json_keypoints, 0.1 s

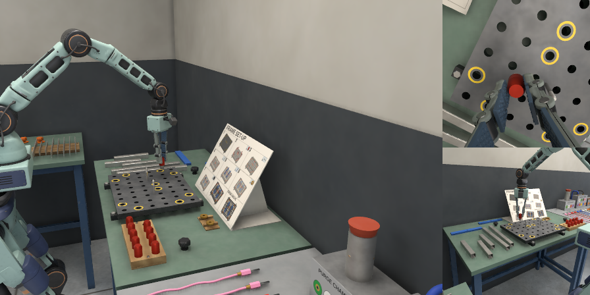R 590 55 935, 0 -1 -100, -74 -68 1, 23. Base. Camera 215 -1489 1454, 37 88 -29, 92 -39 -1
{"arm": {"points": [590.5, 56.3, 1054.5, 606.0, 69.6, 934.3, 574.3, 40.6, 934.7]}, "base": [0.0, 0.0, 0.000]}

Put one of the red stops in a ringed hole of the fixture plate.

{"arm": {"points": [596.3, 105.1, 1046.1, 603.6, 111.2, 926.1, 588.9, 97.6, 926.1]}}
